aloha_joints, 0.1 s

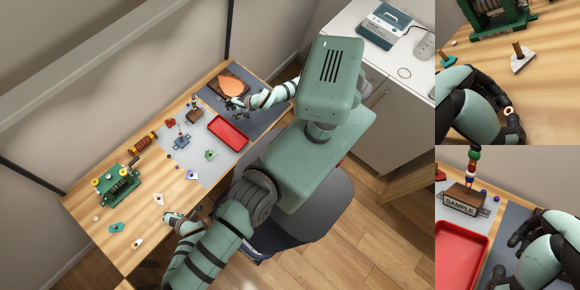R joints 25 43 -59 128 30 -88 120, 357 -86 881, 6 37 -93, 99 -16 0, 17, tips 14 19 90, 14 60 91, 6 37 62. L joints -19 84 -49 129 -16 -56 161, 219 373 818, 22 -30 -93, -81 -59 0, 3, tips 15 -27 91, 15 -49 92, 5 -37 62. Torso joints 322. Base. Camera -21 432 1970, 26 -31 -91, -71 -70 3
[-0.326, 1.470, -0.860, 2.245, -0.274, -0.984, 2.810, 0.04, 0.015, -0.027, 0.091, 0.015, -0.049, 0.092, 0.005, -0.037, 0.062, 0.430, 0.753, -1.030, 2.239, 0.517, -1.539, 2.098, 0.21, 0.014, 0.019, 0.090, 0.014, 0.060, 0.091, 0.006, 0.037, 0.062, 0.322, 0.000, 0.000, 0.000]

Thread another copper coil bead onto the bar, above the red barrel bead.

[-0.324, 1.466, -0.862, 2.240, -0.274, -0.983, 2.808, 0.05, 0.015, -0.027, 0.090, 0.015, -0.048, 0.091, 0.005, -0.037, 0.061, 0.349, 0.837, -1.024, 2.262, 0.446, -1.481, 2.129, 0.21, 0.013, 0.019, 0.090, 0.014, 0.060, 0.091, 0.006, 0.037, 0.061, 0.323, 0.000, 0.000, 0.000]
